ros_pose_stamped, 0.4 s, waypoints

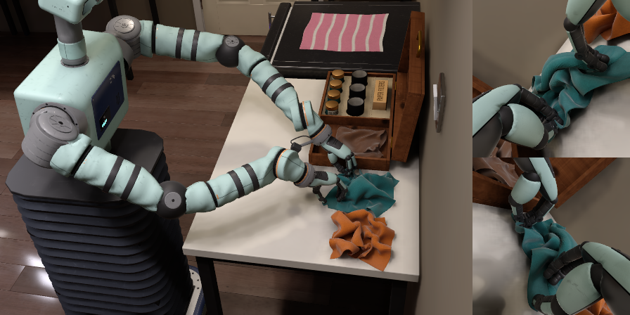R 675 -12 16, 17 6 -98, 93 33 17, 24, tips 13 22 104, 17 59 105, 4 59 105. L 701 95 11, 14 -5 -99, -95 26 -15, 0, tips 12 -45 99, 19 -47 105, 3 -46 104. Base. Camera 773 -1150 1087, -23 75 -62, 97 21 -10
right_pose: {position: {x: 0.6747, y: -0.0122, z: 0.0157}, orientation: {x: 0.573, y: 0.815, z: 0.071, w: 0.051}}
right_gripper: {position: 0.0241}
right_thumb: {thumb_x: 0.0128, thumb_y: 0.0221, thumb_z: 0.1038}
right_index: {index_x: 0.0174, index_y: 0.0588, index_z: 0.1050}
right_middle: {middle_x: 0.0035, middle_y: 0.0587, middle_z: 0.1051}
left_pose: {position: {x: 0.7011, y: 0.0947, z: 0.0114}, orientation: {x: -0.606, y: 0.792, z: -0.062, w: 0.044}}
left_gripper: {position: 0.0000}
left_thumb: {thumb_x: 0.0124, thumb_y: -0.0448, thumb_z: 0.0988}
left_index: {index_x: 0.0187, index_y: -0.0470, index_z: 0.1048}
left_middle: {middle_x: 0.0033, middle_y: -0.0455, middle_z: 0.1037}
base: {forward: 0.0000, left: 0.0000, turn_left: 0.000}

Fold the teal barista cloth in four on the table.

right_pose: {position: {x: 0.6585, y: -0.0214, z: 0.0160}, orientation: {x: 0.573, y: 0.815, z: 0.069, w: 0.050}}
right_gripper: {position: 0.0312}
right_thumb: {thumb_x: 0.0127, thumb_y: 0.0147, thumb_z: 0.1059}
right_index: {index_x: 0.0174, index_y: 0.0590, index_z: 0.1050}
left_pose: {position: {x: 0.7013, y: 0.0952, z: 0.0096}, orientation: {x: -0.606, y: 0.792, z: -0.061, w: 0.043}}
left_thumb: {thumb_x: 0.0159, thumb_y: -0.0588, thumb_z: 0.0908}
left_index: {index_x: 0.0160, index_y: -0.0296, index_z: 0.0963}
left_middle: {middle_x: 0.0039, middle_y: -0.0396, middle_z: 0.1005}
